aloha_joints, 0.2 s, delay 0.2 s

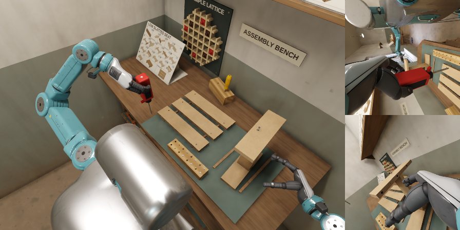R joints 41 61 -24 101 128 -51 23, 489 -209 277, -23 94 -26, 97 23 0, 96, tips 15 -12 123, 24 106 124, 6 106 125. L joints 114 91 -56 116 138 -76 -82, 358 309 452, 76 -21 -61, 27 96 0, 36, tips 17 -21 124, 23 -72 126, 7 -72 125. Torso joints 312. Base. Camera 22 -173 959, 46 45 -77, 70 -72 0
[1.982, 1.588, -0.984, 2.033, 2.407, -1.321, -1.425, 0.37, 0.017, -0.021, 0.124, 0.023, -0.072, 0.126, 0.007, -0.072, 0.125, 0.709, 1.066, -0.425, 1.766, 2.228, -0.891, 0.407, 1.00, 0.015, -0.012, 0.123, 0.024, 0.106, 0.124, 0.006, 0.106, 0.125, 0.312, 0.000, 0.000, 0.000]

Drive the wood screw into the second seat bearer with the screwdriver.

[1.984, 1.587, -0.982, 2.032, 2.407, -1.323, -1.423, 0.21, 0.020, -0.057, 0.111, 0.021, -0.052, 0.120, 0.006, -0.053, 0.118, 0.649, 0.905, -0.431, 1.593, 2.231, -0.824, 0.267, 0.75, 0.015, 0.004, 0.124, 0.024, 0.087, 0.125, 0.006, 0.090, 0.125, 0.312, 0.000, 0.000, 0.000]
